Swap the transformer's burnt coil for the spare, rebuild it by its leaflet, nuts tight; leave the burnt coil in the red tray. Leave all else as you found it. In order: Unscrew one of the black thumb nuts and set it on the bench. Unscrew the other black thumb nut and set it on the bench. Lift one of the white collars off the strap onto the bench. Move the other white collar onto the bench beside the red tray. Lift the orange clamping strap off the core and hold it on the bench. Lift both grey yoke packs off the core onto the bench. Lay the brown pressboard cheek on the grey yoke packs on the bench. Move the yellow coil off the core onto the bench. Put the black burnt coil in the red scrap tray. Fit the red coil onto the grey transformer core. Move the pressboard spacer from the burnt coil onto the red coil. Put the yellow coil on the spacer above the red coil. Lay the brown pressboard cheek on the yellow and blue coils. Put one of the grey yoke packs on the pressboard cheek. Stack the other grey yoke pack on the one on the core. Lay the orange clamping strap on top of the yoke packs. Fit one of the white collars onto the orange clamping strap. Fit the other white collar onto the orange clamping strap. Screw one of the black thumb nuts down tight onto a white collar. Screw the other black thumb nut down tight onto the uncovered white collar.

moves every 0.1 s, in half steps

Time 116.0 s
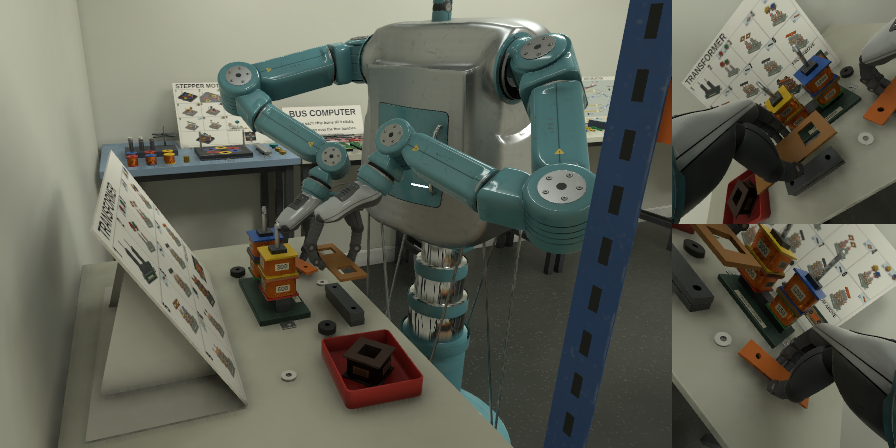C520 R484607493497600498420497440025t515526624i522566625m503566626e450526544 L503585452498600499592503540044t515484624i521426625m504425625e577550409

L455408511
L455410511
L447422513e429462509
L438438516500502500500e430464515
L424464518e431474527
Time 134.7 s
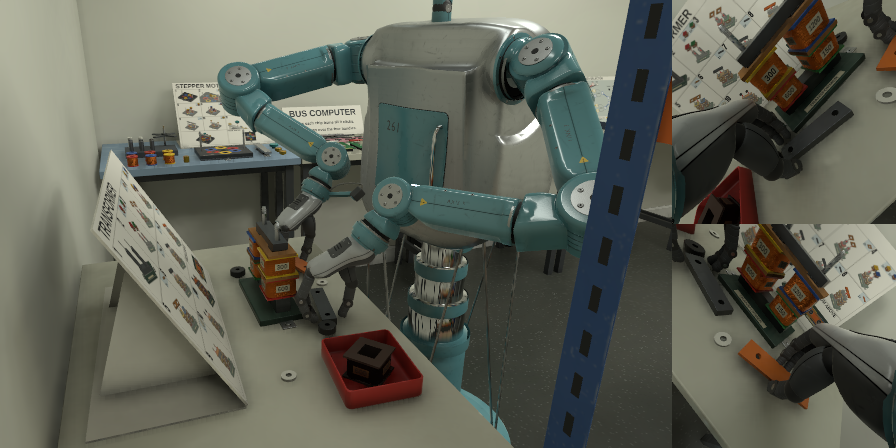C520 R484607493498600498420497440025t515525624i521565625m503565626e450526544 L502608440497600500597503524034t515478624i521428625m504429625e590553409

Rt499515496i500491497 L500510500t500496500i500504500m500505500
Lt500497500i500504500m500505500
Lt500497500i500504500m500505500
Lt500496500i500504500m500505500
Lt500496500i500504500m499500500
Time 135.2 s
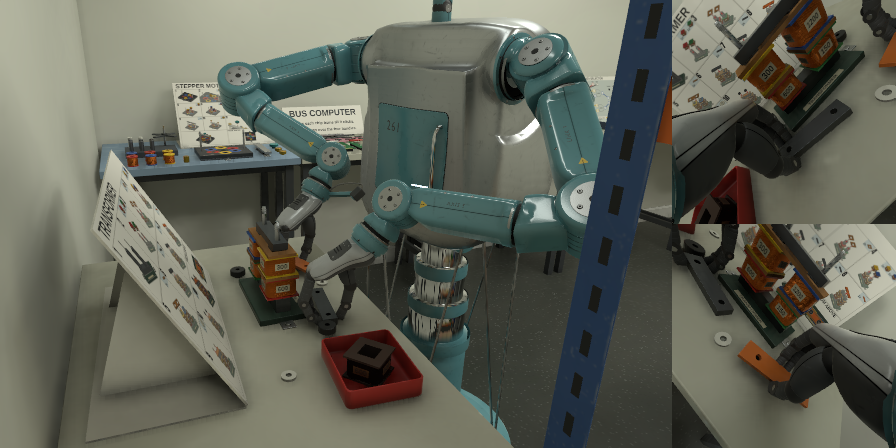C520 R484607493498600498420497440025t513525624i521565625m503566626e450526544 L502609440497600500597503524025t515475624i521434625m504435625e590554409

Lt500496500i500504500m500499500
Lt500501500i500504500
L500502500t500496499i500501499m500502499
L511502504t501489497i500505498m500505498
Rt502516496i500492498 L524500508t502482495i499509497m500507498
L530500511t502482495i499511497
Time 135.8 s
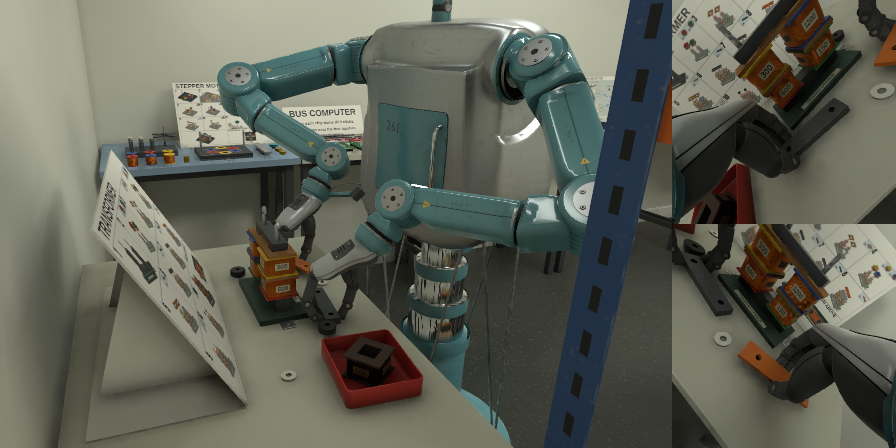C520 R484607493498600498420497440025t513525624i521565625m503566626e450526544 L504609441497600499597503524021t516472624i521435625m504436625e592554409

L528500510t500488497i499509498m500504499
L517500507t499496499i500503499m500501499
Lt499501500i501500500m500499500
Lt499502500i501499500m500498500
Lt499503500i501498500m500497500
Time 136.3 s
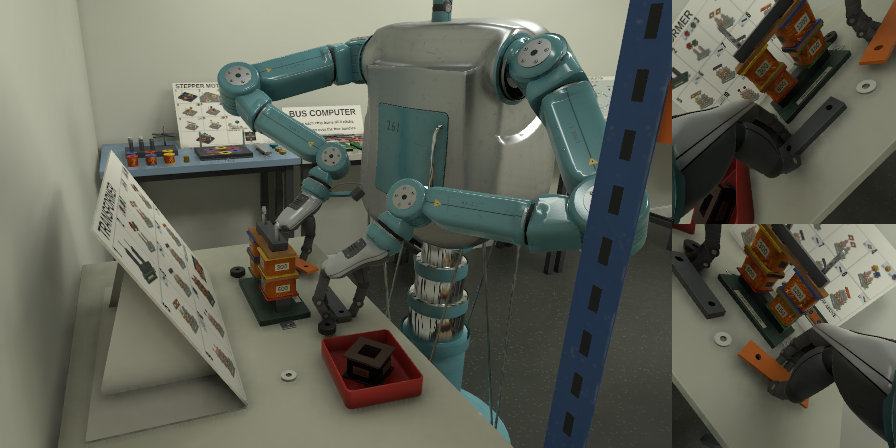C520 R484607493498600498420497440025t514525624i522565625m503565626e450526544 L508609443497600499597503524024t516473624i521434625m504435625e595554409

Lt499503500i500498500m500497500
Lt499506500i500494500m500493500
Lt499508500i500494500m500493500
Lt499508500
Lt499507500
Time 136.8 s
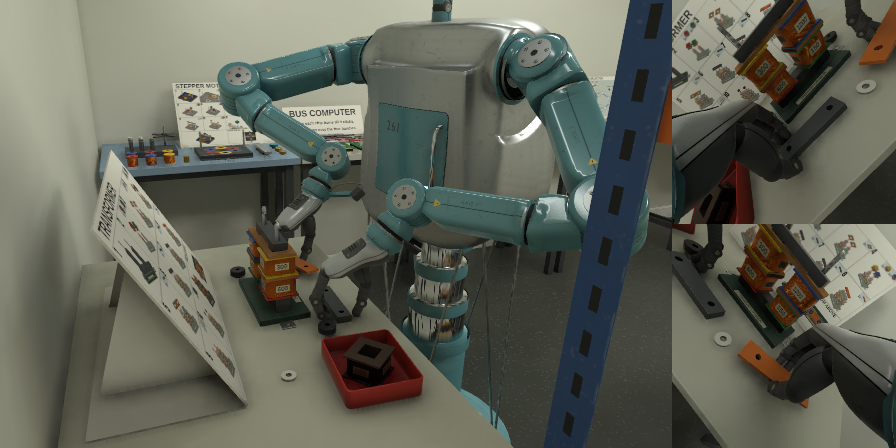C520 R484607493498600498420497440025t514525624i522565625m503565626e450526544 L508609443497600499597503524039t515481624i522427625m504427625e595554409

L500496500
L500484502i499499500
L499472508t501498500
L494478525t501497500
Rt503516496m500494498 L489488544t501496500
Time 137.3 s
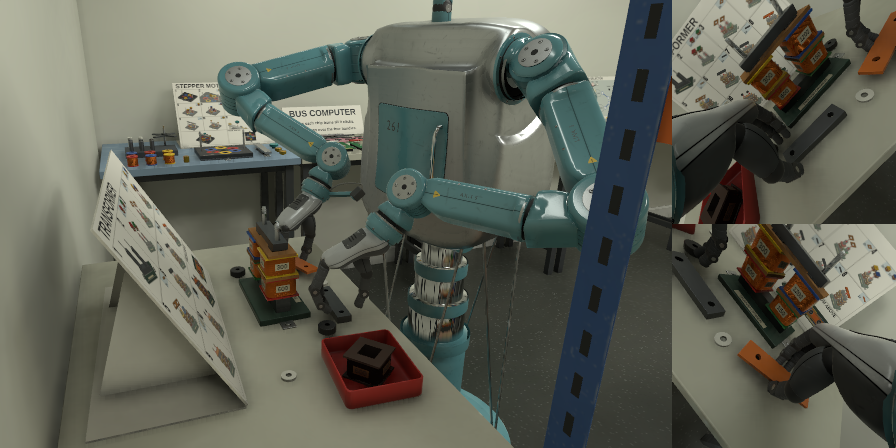C520 R484607493497600498420497440025t514525624i522565625m503565626e450526544 L507605445497600499597503524042t515483624i521426625m504426625e593554409

L488498549
L491500542e470518515
L496500525
hold
hold
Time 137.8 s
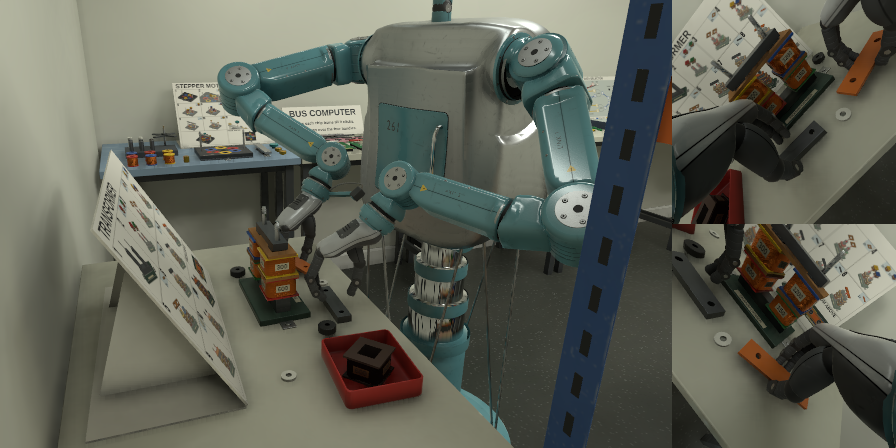C520 R484607493498600498420497440025t515525624i522565625m503565626e450526544 L505604453497600499597503524040t515481624i521426625m504426625e588557412

hold
L496500499500492500500
L494502499500486500500
L494510499500484500500
L496518499500488500500t500498500i500503500m501502500
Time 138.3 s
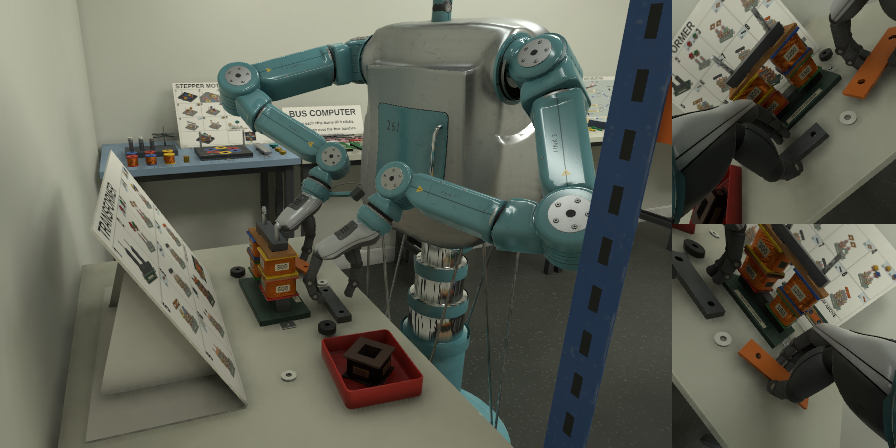C520 R484607493498600498420497440025t515525624i522565625m503565626e450526544 L504606453497600499595503532040t515481624i521426625m504426625e586559414

L496522501500492500500t500496500i500505500m501504500
Rt500516496m501494498 L498520500
L500514500t500496500i500505500m500504500
Li500505500m500504500
Lt500497500i500505500m500504500
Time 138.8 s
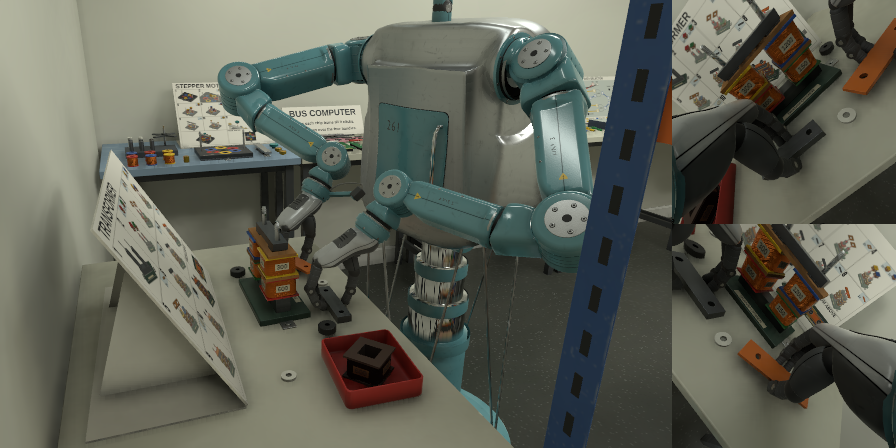C520 R484607493497600498420497440025t515525624i522565625m504566626e450526544 L504609453497600499594503534029t515477624i521433625m504432625e586561416

Lt500497500i500505500m500504500
Lt500496500i501500500m500504500
Lt500496500i500499500m500504500
Lt500495500m500504500
L500498500t500495500m500499500
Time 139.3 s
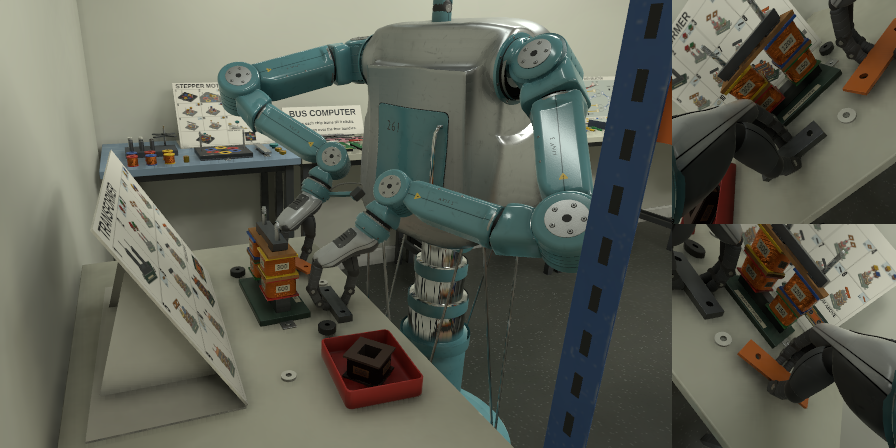C520 R484607493498600498420497440025t515525624i522565625m504566626e450526544 L504609453497600499594503534025t515475625i521434626m504436625e586561416

L500476498t500495499i500503499m500501499
L500446500t501488497i500509498m500504498
L498416502t502480494i500514496m500508498e475474484
L497400507t502482494i500512496m500507498e463472484
L493396519t499506503i500496502m500499502e444476493
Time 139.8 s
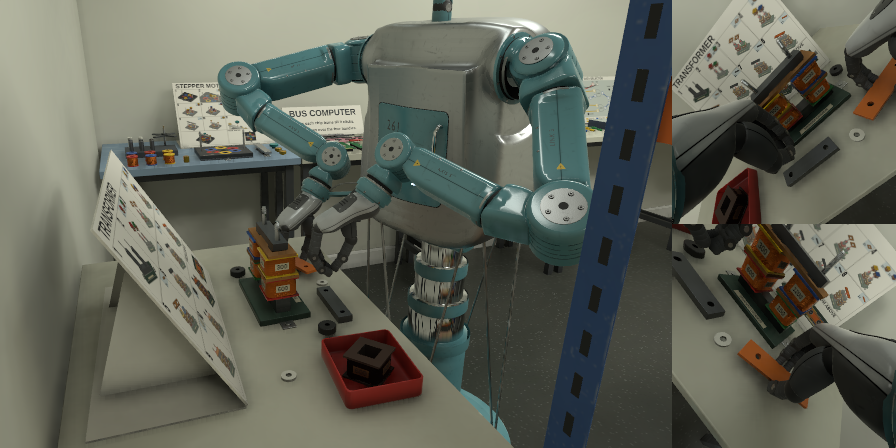C520 R484607493497600498420497440025t515525624i522565625m504566626e450526544 L504590454497600499594503534000t517457620i521446622m504443623e582557413

L487400532500498498500t498508504i500496503m500501502e426484506
L469410531t499507504m500501502e411484514
L471444519500498500500t499498501i500503501m500504500e437488512
Lt500495500i500504500m500505500
Lt500495500i500505500m500505500
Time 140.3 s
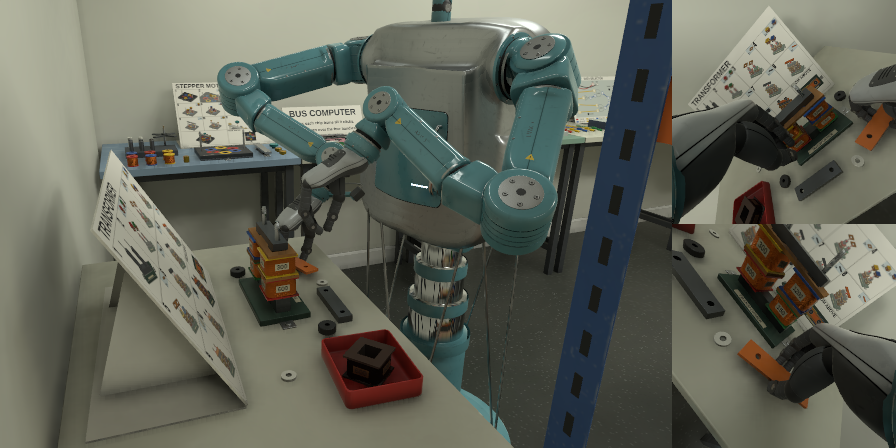C520 R484607493498600498420497440025t515525624i522565625m504566626e450526544 L499575459497600499593503536003t515462624i521444626m504445625e567554415

L502500500i500504500m500502500
L504514497t500507500i500493500m500491500
L507536491t500514500i500486500m500485500
L514560484t500519500i500481500m500481500
L519578481i500486500m500486500
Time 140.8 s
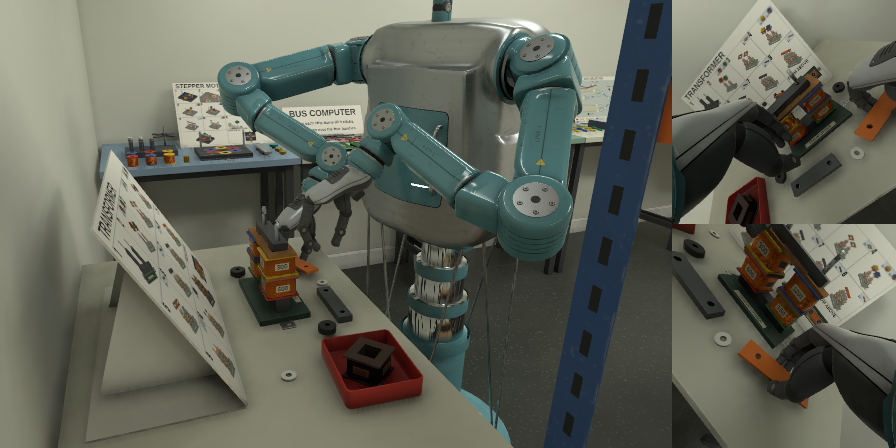C520 R484607493498600498420497440025t515525624i522565625m504566626e450526544 L501584457497600499593503536030t515475625i521431626m504431625e572556414

L521588478
L519588479
Rt502516496 L516576483i500499500e542508499
L509560491
L502536498
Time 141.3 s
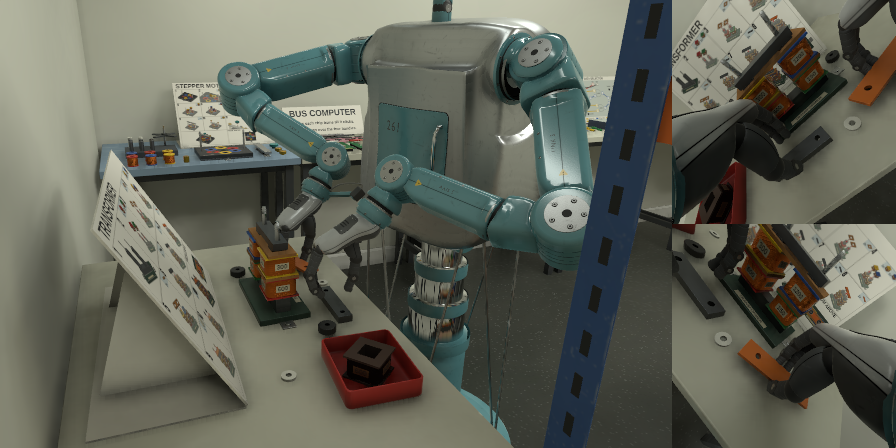C520 R484607493498600498420497440025t515525624i522565625m504565626e450526544 L504603453497600499593503536040t515481624i521426626m504425625e585560414

L502516500
L500502500
hold
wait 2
L500502500
L500510500
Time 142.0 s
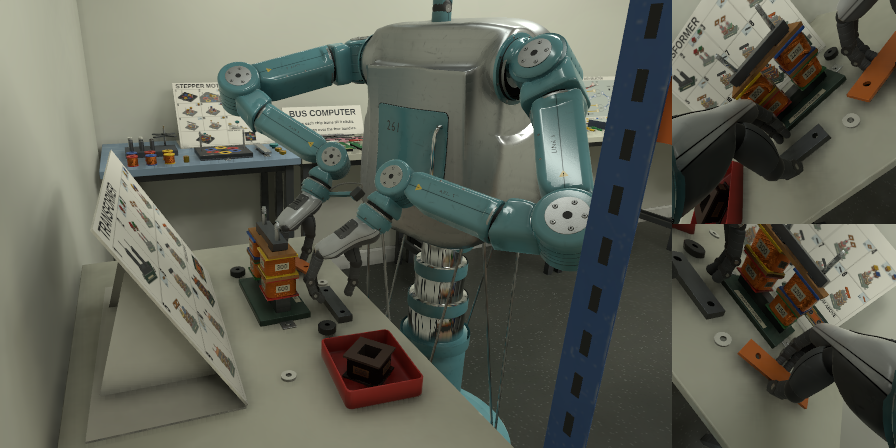C520 R484607493498600498420497440025t515525624i522565625m504565626e450526544 L504605453497600499593503536040t515481624i521426626m504425625e586560415

L498520502
L498520502
L500516500
L500510500
L500504500
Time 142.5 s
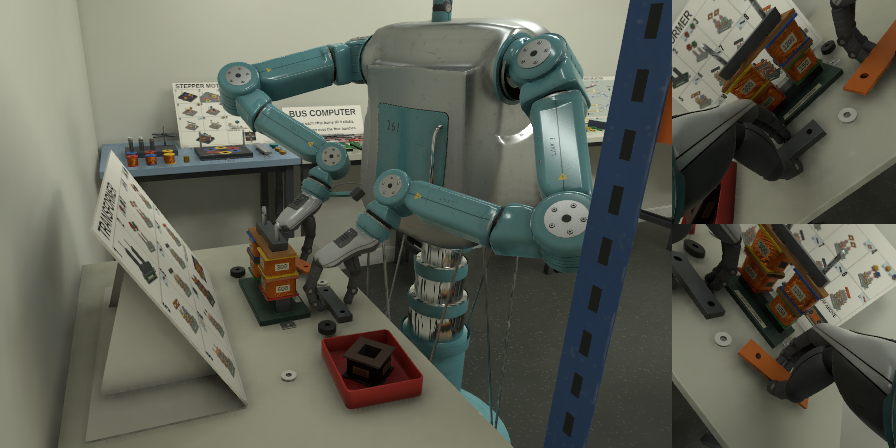C520 R484607493498600498420497440025t515525624i522565625m504565626e450526544 L504609453497600499593503536040t515481624i521426626m504425625e586561416

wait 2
Lt500497500i500503500m500503500
Lt500495500i500506500m500505500
Lt500495500m500505500
Lt500495500i500506500m500505500
Lt500496500i500506500m500505500
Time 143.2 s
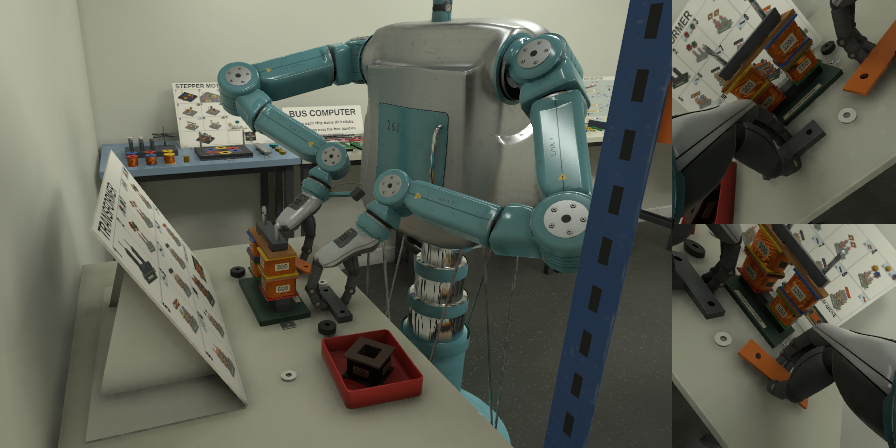C520 R484607493498600498420497440025t515525624i522565625m504565626e450526544 L504609453497600499593503536028t515475624i521433626m504432625e586561416

Lt500496500i500506500m500505500
Lt500496500i500501500m500505500
Lt500501500m500505500
Lt500496499i500504499m500501499
Lt501489497i500510497m500503498
Lt501482495i500513497m500504498
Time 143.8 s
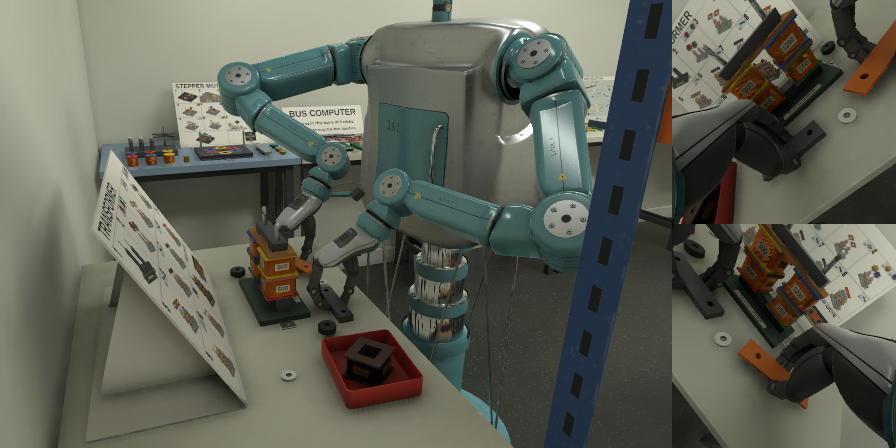C520 R484607493498600498420497440025t515525624i522565625m504565626e450526544 L504609453497600499593503536022t515473624i521436626m504436625e586561416

Lt502480494i499513496m500505498
Lm500506498
hold
hold
L500492500
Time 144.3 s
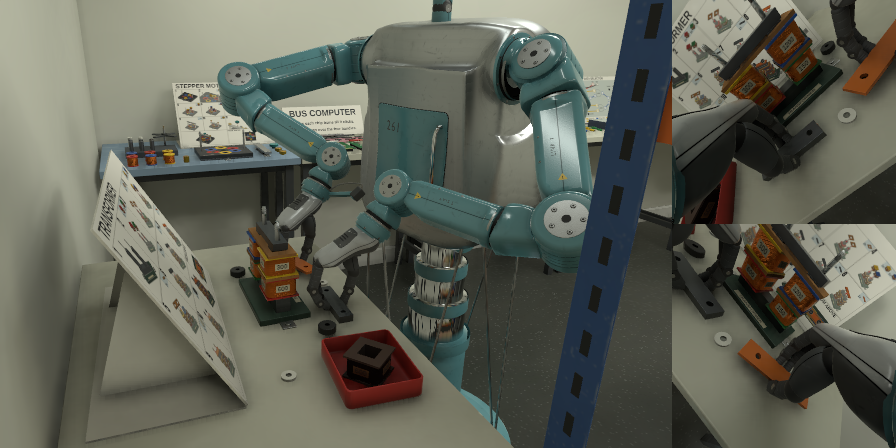C520 R484607493498600498420497440025t515525624i522565625m504565626e450526544 L504609453497600499593503536021t515472624i521437626m504436625e586561416

L500486500
L500480500
L500480500
L500484500
hold
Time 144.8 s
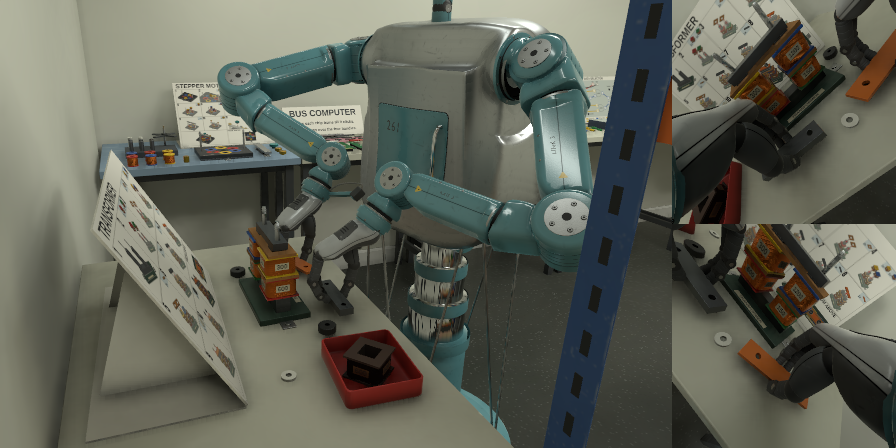C520 R484607493498600498420497440025t515525624i522565625m504565626e450526544 L504605453497600499593503536021t515472624i521437626m504436625e586561415

hold
hold
L500474500
L500448500
L498430502e477480485
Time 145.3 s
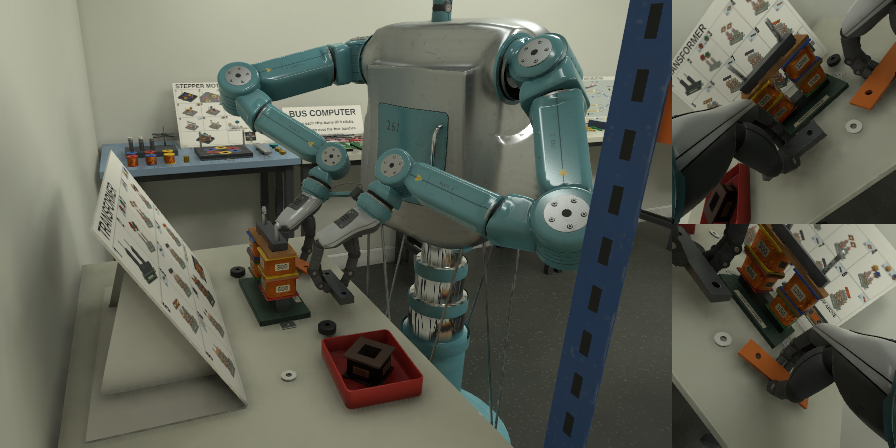C520 R484607493498600498420497440025t515525624i522565625m504565626e450526544 L504598453497600499593503536021t515472624i521437626m504436625e585559414

L497428507e470478489
L494428513e461484494
L491430520e454488501
L488432524e444490507
L482434525500498500500e437488512
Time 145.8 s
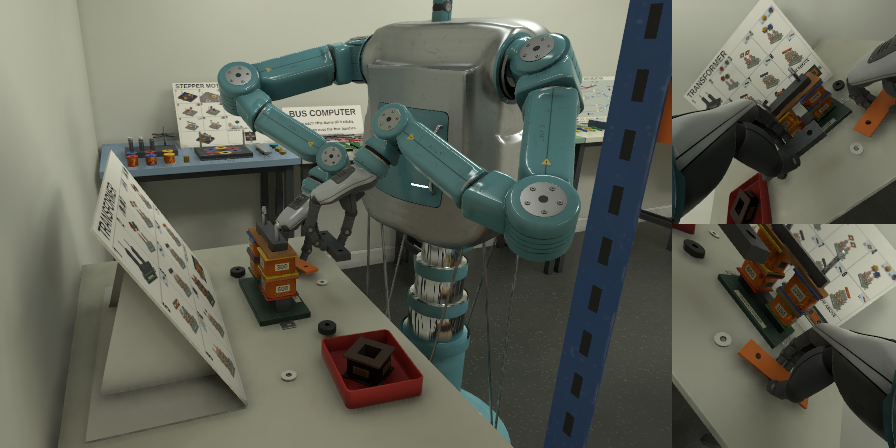C520 R484607493497600498420497440025t515525624i522565625m504565626e450526544 L502580457497600499593503536021t515472624i521437626m504436625e574555413

L471444521e435488512
L458450515e437484514
L448456504500500502500e443480513
L441458499e447476511
L437460496500498502500
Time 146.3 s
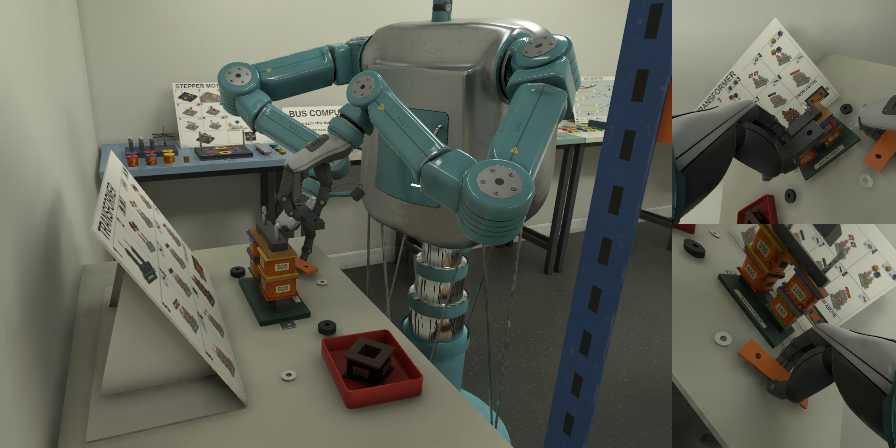C520 R484607493497600498420497440025t515525624i522565625m504565626e450526544 L490568460496600499593504537021t515472624i521437626m504436625e559551417

L434460494
L436464494
L442472495
L461496496
L482520499
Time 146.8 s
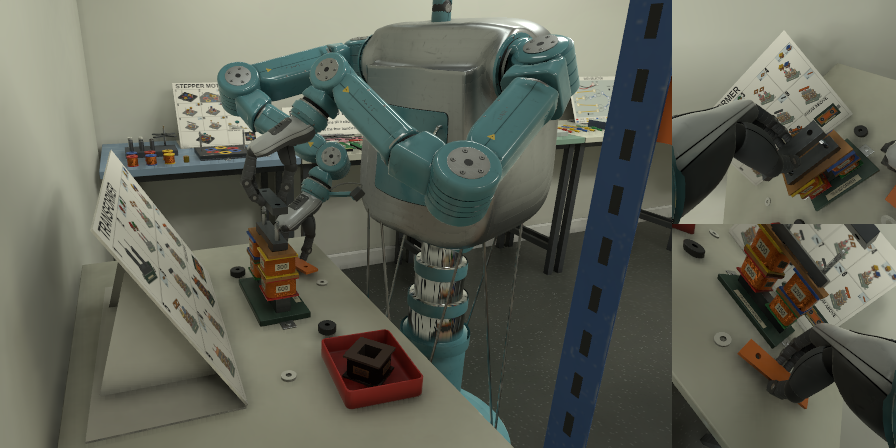C520 R484607493498600498420497440025t515525624i522565625m504565626e450526544 L476563458496600499593504537021t515472624i521437626m504436625e548546420

L496522501
hold
hold
hold
L502502500
L502506500500498500500
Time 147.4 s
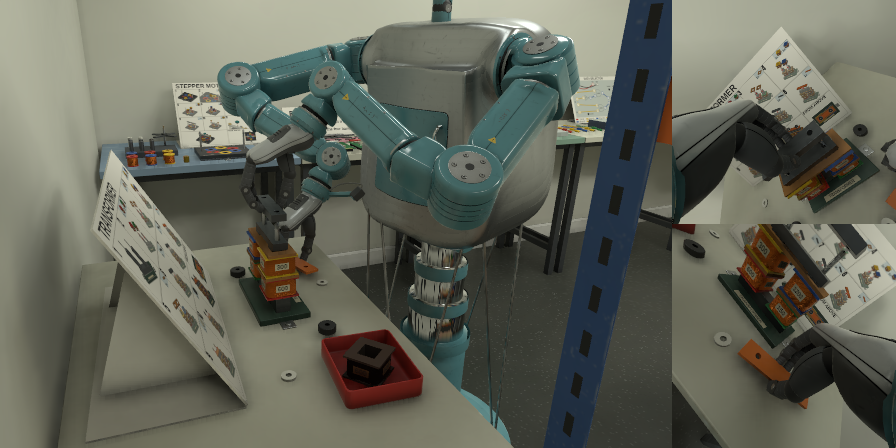C520 R484607493498600498420497440025t515525624i522565625m504565626e450526544 L476566458496600499593504537021t515472624i521437626m504436625e549547421

L500508500
L500508500
hold
hold
hold
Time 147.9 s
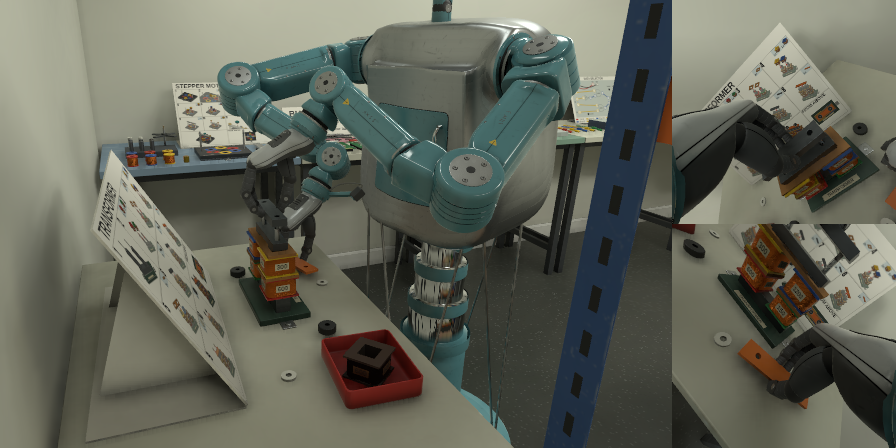C520 R484607493498600498420497440025t515525624i522565625m504565626e450526544 L476567458496600499592504538021t515472624i521437626m504436625e550548421

L500506500
L500514500502502500500
L500512500
L502504498
L502500500
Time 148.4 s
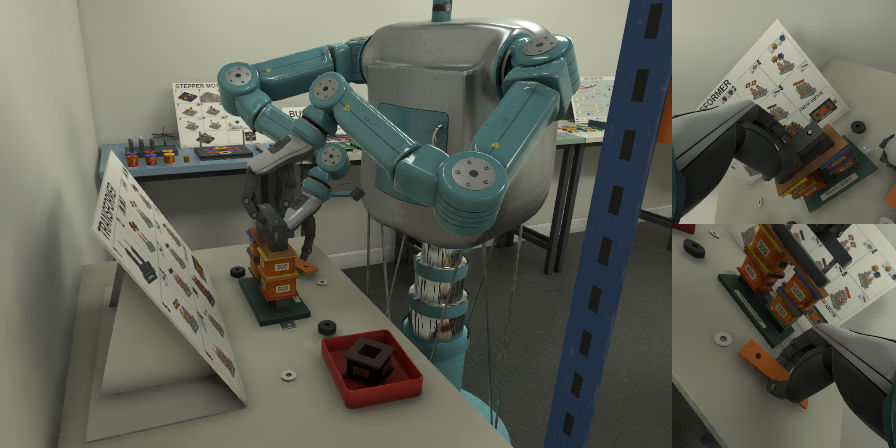C520 R484607493498600498420497440025t515525624i522565625m504565626e450526544 L476570458496600500593504537021t515472624i521437626m504436625e551549421

L500500502
L498502502
L498502502
L498502500
hold
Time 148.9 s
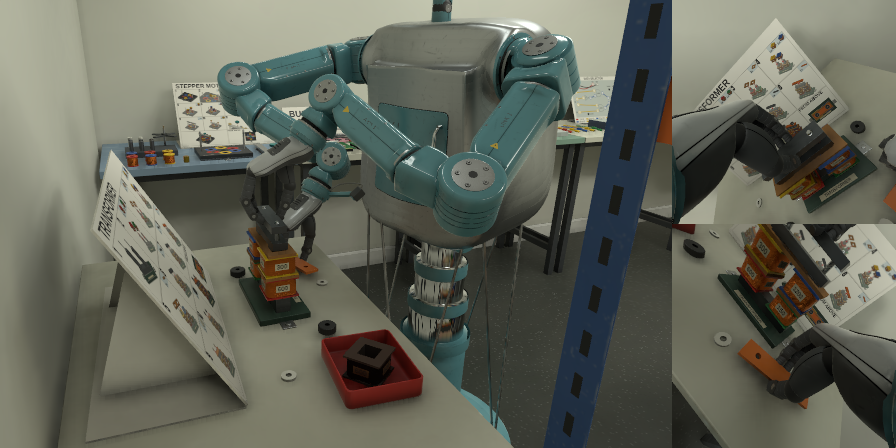C520 R484607493498600498420497440025t515525624i522565625m504565626e450526544 L476571459496600500593504537021t515472624i521437626m504436625e551550421

L500500498
L502502500
L502512500
L502518500
L500518500
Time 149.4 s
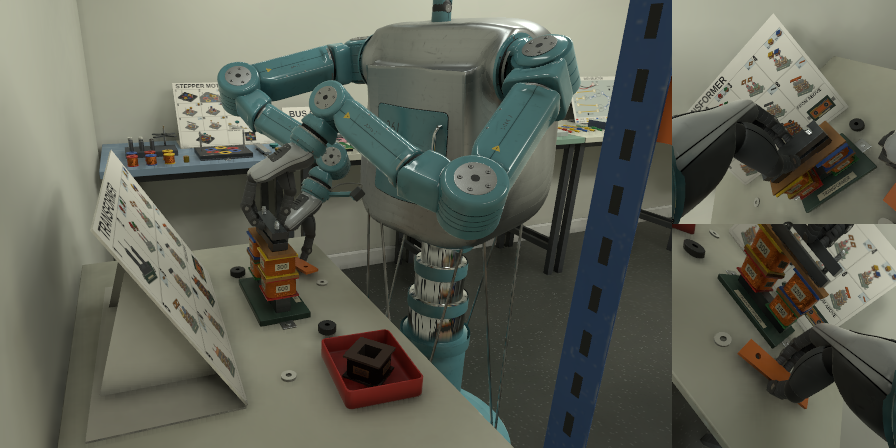C520 R484607493498600498420497440025t515525624i522565625m504565626e450526544 L476574458496600500593504537021t515472624i521437626m504436625e552551421

L500514500t501486497i500510497m500504499
L500508500t500495499i500503499m500501500
Lt500501500i500499500m500499500
Lt500501500i500499500
Lt500502500i500498500m500498500
Lt500502500i500498500m500497500
Lt500505500i500493500m500494500
